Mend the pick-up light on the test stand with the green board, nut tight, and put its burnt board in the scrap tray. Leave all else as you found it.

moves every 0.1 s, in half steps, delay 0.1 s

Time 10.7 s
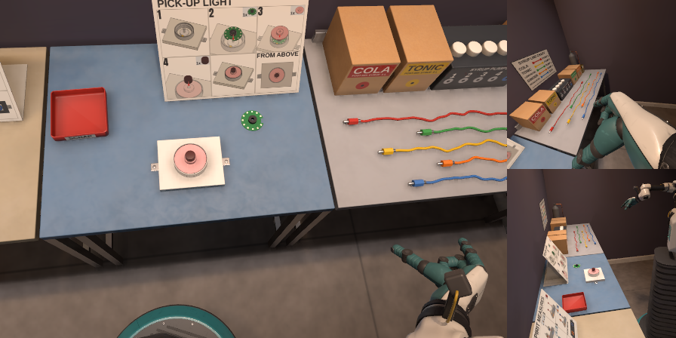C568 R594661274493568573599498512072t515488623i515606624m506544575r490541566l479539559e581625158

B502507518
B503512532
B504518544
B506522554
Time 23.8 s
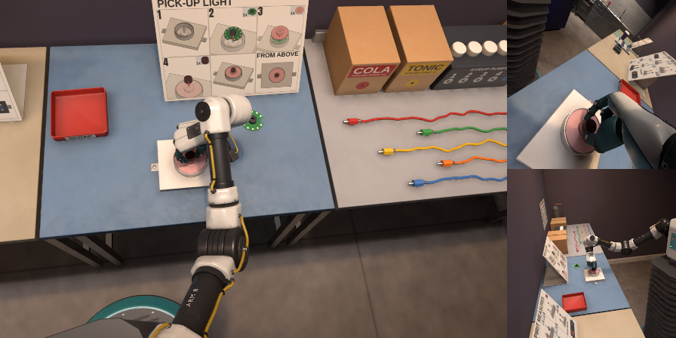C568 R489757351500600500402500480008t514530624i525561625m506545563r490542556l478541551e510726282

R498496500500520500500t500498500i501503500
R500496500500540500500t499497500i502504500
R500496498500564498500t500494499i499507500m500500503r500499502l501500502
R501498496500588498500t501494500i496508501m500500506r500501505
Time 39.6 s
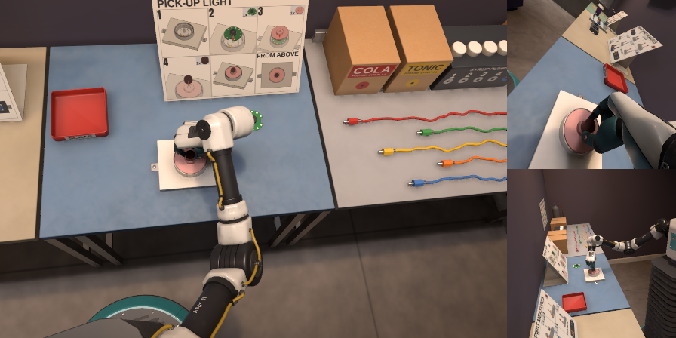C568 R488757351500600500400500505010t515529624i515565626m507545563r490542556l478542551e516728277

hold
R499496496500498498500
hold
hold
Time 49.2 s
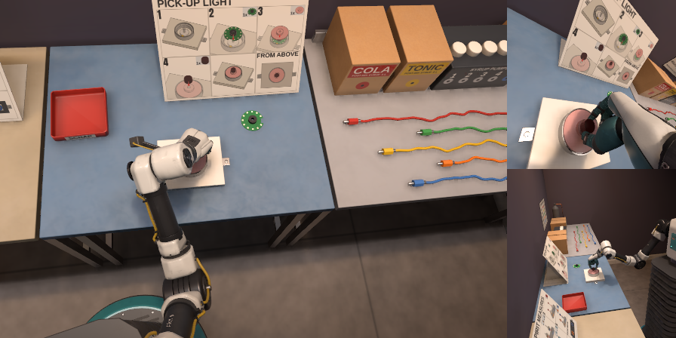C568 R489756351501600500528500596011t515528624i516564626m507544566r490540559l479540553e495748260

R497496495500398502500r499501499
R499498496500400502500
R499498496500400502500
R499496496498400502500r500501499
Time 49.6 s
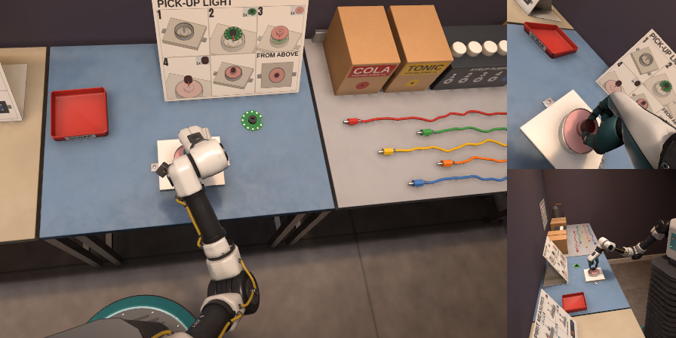C568 R488757351501600500445500584011t515529624i516565626m507545563r490542557l478541551e523737261

R499496496498400502500
R500498498498400502500
R501498496500398502500
R501496496500396500500
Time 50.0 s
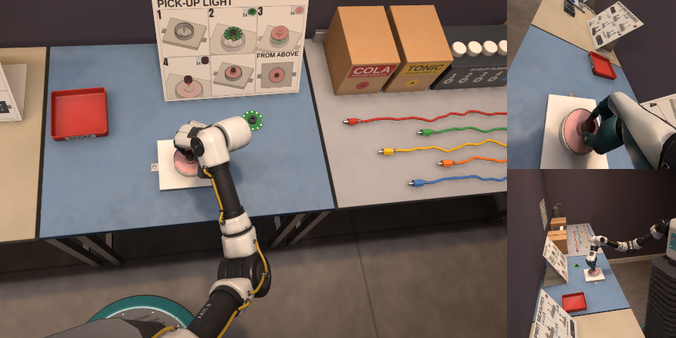C568 R488757351500600500403500524011t515529624i516564626m507545563r490542556l478541551e518729275

R499496496500424500500
R499496496498468500500
hold
hold
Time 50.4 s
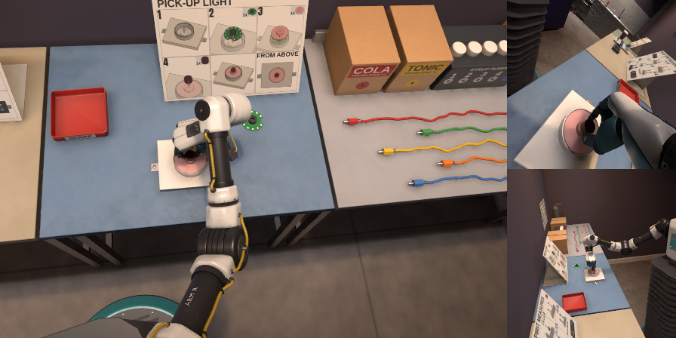C568 R488756351500600500402500481011t515528624i516564625m507545563r490542556l478541551e510725282

R501496496500504500500t503512497i502487496
R498496498500510500500t502506499i501494499
R499496496500528498500t500499500i500501500
R501496496500548498500t500498500i500503500
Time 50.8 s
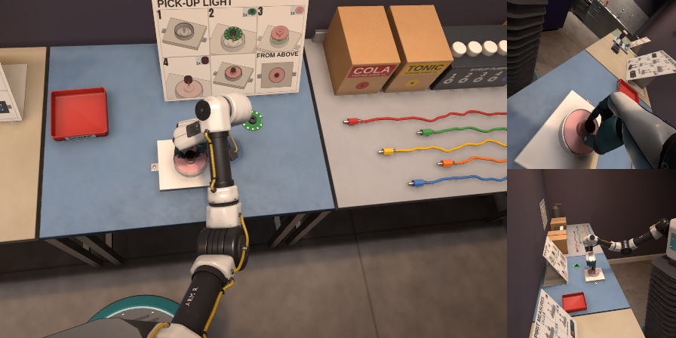C568 R488756351499600499401499486012t514527624i516564626m507545563r490542556l478541551e512726280

R501496496500574498500t501496500i500504500
R500496498502594500500t501496500i500503500
R498496498502602500500t500498500i500502500
R498496500502604500500
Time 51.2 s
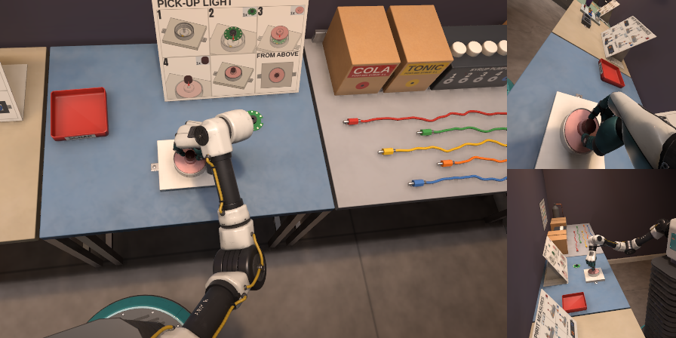C568 R489756351501600499406501534018t515524624i516569626m507545563r490542556l478541551e522730270

R496496499502604500500
R496496499502604500500
R496498499500604500500i500501500m500499505r500498503l500498502
R496498499500604498500m500499506r500498506l500498505
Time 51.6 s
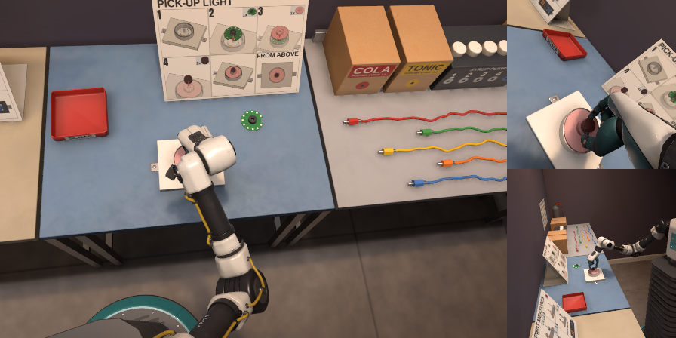C568 R489756351499600500466500594018t514524624i516570626m507545563r490542556l478541551e515743259

R498498500500604498500m500500506r500498506l501498505
R498498498498602498500t501500500m500500506r500500503l501500502
R498498498498606498500m500500505r500500502l500500502
R496496497498606498500i499500499r500500502l500500502
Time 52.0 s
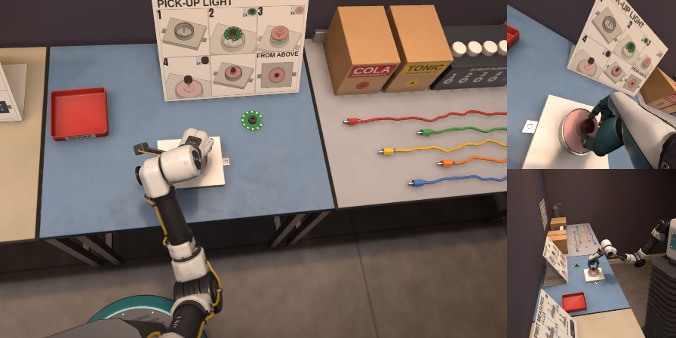C568 R489756351499600500542500591018t515524624i516571626m507544571r490540562l479539556e488748261

R496496497496606497500m500500502l500499502
R496496499496608497500i499500500r500500502l501500502
R496496499498586498500r500500502
R496496497498542498500
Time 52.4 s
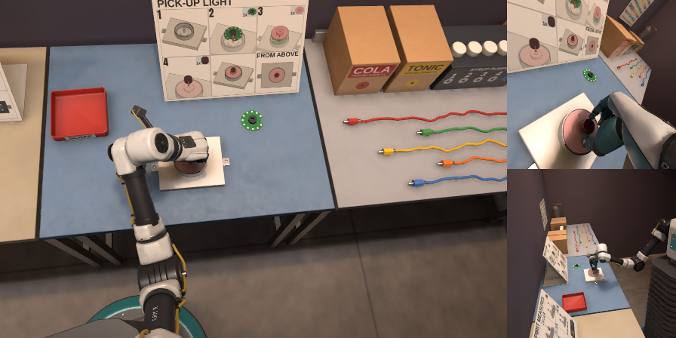C568 R489756351499600500591501542018t515524624i515571625m507544574r490540564l479539558e475743269

Rl500500501
hold
R498496498500500500500
hold
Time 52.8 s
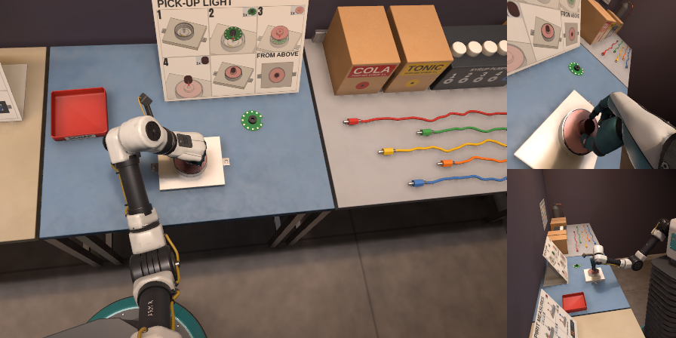C568 R488756351500600500597500525019t515524624i515571626m507544574r490540566l479539560e473741272

hold
R498496498
Rt500504500i500494500
hold
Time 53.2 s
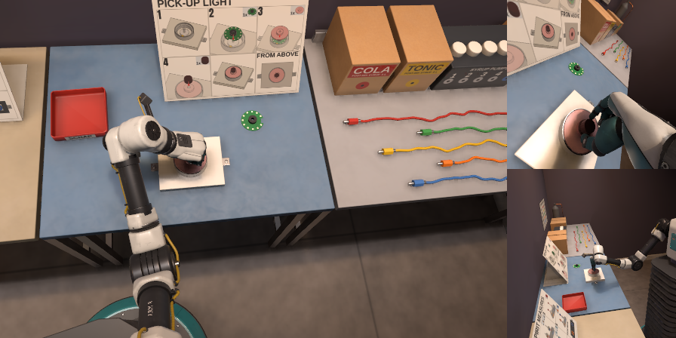C568 R488756351500600500597500524018t515524624i515571626m507544574r490540566l479539560e473740272

Ri501494500
Rt500503501i501494500
Rt500501500i501496499
Rt500507498i501491497m500500498r500500498l500501498
Rt501513496i502487495m500500497r500500497l501500497
Rt501514496i502486496m500500497l501500497
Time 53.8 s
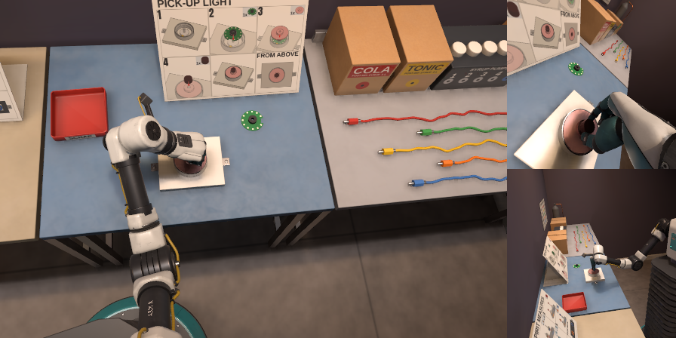C568 R489756351500600500597500524012t515527624i515565626m507544574r490540565l479539559e473740272

R496496497500496500500i502486496m500500497r500500497l501500497
R496494497500484500500m500500497r500500497
R498496498500466500500m500500497l500500498
R498496498502436500500m500500497r500500497l500500498
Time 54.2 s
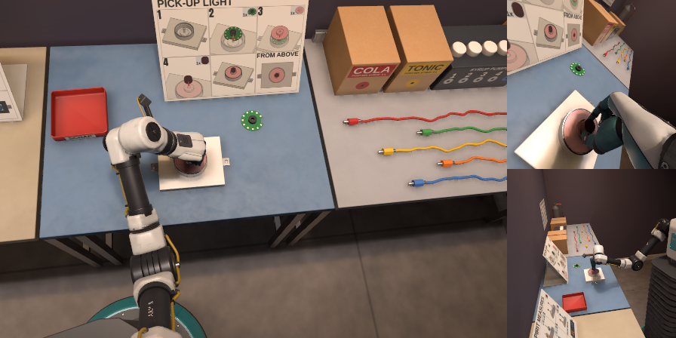C568 R488756351500600499595500533011t516529624i515565625m507544569r490540561l479539555e474742270

R498496498502408500500
R498496498500396500500m500500497r500501497l500501498
R498496498500394500500
R498496498500394502500m500500497l500501498
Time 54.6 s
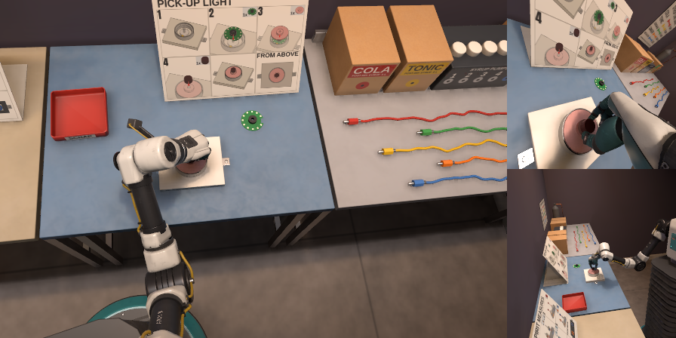C568 R488756351500600500561500579011t516528624i515565625m507544566r490540559l479540553e484748263

R498496498500396502500m500501498r500501499l500501499
R498496498502398502500
R497496495502400502500
R499494496500420502500m500500499r499501499l500501499
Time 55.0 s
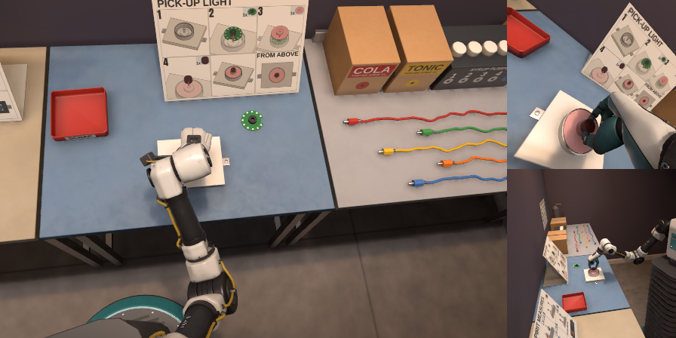C568 R488756351501600500487500599011t515528624i515564625m507545563r490541557l478541551e509745259

R498492498500448502500
R498492498500472502500
R499492496500486502500
R500494498
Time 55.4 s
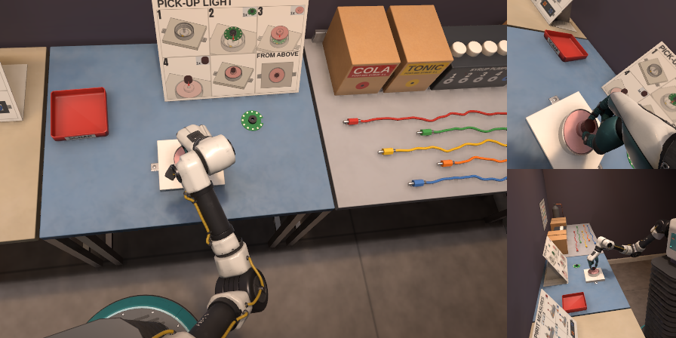C568 R488756351500600500446500584011t515529624i515565625m507545562r490542556l478542551e522738261

hold
hold
hold
hold
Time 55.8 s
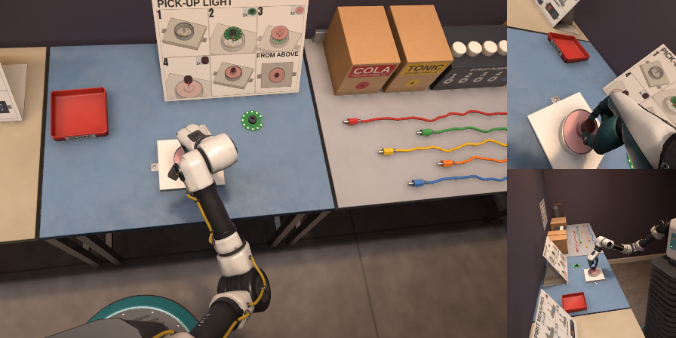C568 R488755351499600500444500583011t515529624i515565625m507545562r490542556l478542551e523737261

R498490498500506498500
R500482502500512500500t503512497r500501500
R496482520500516500500
R493490542500518500500
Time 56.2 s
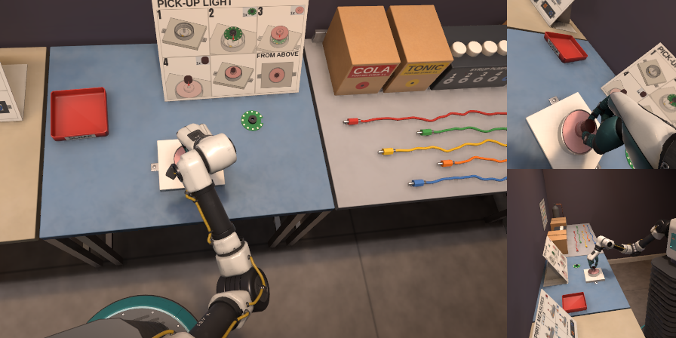C568 R488754351500600500448500585010t515529624i515564625m507545562r490542556l478542551e522737261

R489506563500524500500
R488518577500530498500
R487528581500534498500
R487534579500536498500
